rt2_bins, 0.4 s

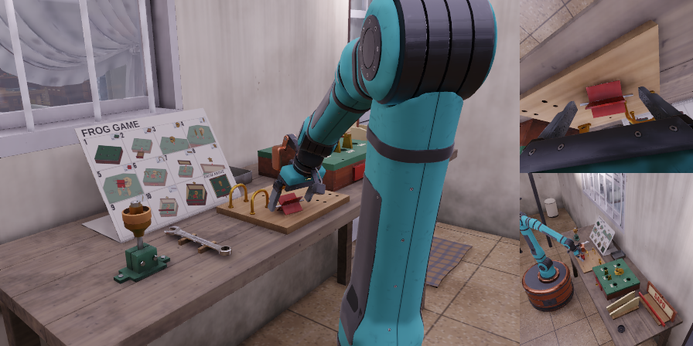R 516 154 827, 39 33 -86, -65 76 0, 110. Base. Camera -584 81 1224, 95 13 -28, 13 -99 -3

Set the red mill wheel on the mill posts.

0 129 129 125 128 128 128 0 128 128 128
